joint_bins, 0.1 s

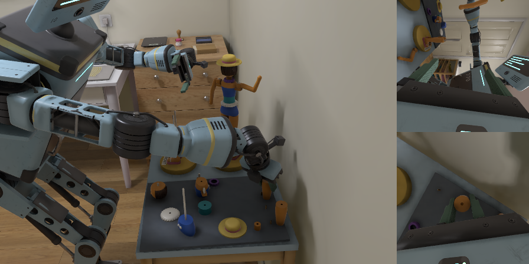R joints 111 19 -98 39 107 -54 -34, 740 -192 61, 28 31 -91, 75 -66 0, 31. L joints 53 61 -22 97 149 -81 -6, 442 271 243, -12 -99 -6, -22 -4 97, 110. Torso joints 354. Base. Camera 595 -1066 741, -6 87 -49, 100 4 -5

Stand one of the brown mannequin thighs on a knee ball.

129 129 128 129 128 128 129 68 128 128 128 128 128 128 128 255 128 128 128 128
